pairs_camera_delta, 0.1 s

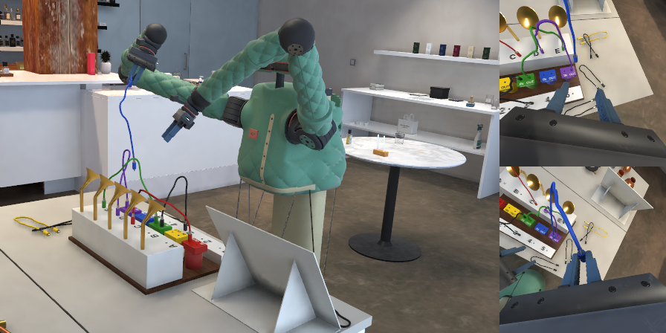R -451 -327 2076, -41 90 -16, -91 -42 -3, 12. L -319 -113 2081, -66 75 -1, -30 -25 92, 50. Base. Camera 780, 6 -97 -25

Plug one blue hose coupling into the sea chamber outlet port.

R: position x=+0 y=+0 z=+0 grip=-12 | L: position x=+0 y=+0 z=+0 | base forward=+0 left=+0 turn_left=+0.0
